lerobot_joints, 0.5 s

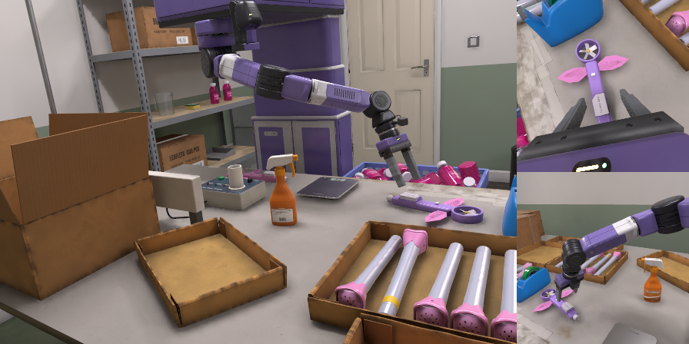R joints -59 80 -105 70 -121 61 69, 323 719 97, 14 43 -89, 96 -29 1, 75. Torso joints 444. Camera 1626 1079 525, -78 -56 -27, -56 82 -10
{"j1.pos": -59.0, "j2.pos": 79.7, "j3.pos": -104.9, "j4.pos": 70.3, "j5.pos": -121.3, "j6.pos": 60.9, "j7.pos": 68.5, "grip.pos": 68, "t1.pos": 444.2}

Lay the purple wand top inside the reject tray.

{"j1.pos": -62.7, "j2.pos": 78.0, "j3.pos": -104.4, "j4.pos": 62.8, "j5.pos": -121.3, "j6.pos": 56.5, "j7.pos": 63.8, "grip.pos": 68, "t1.pos": 444.2}
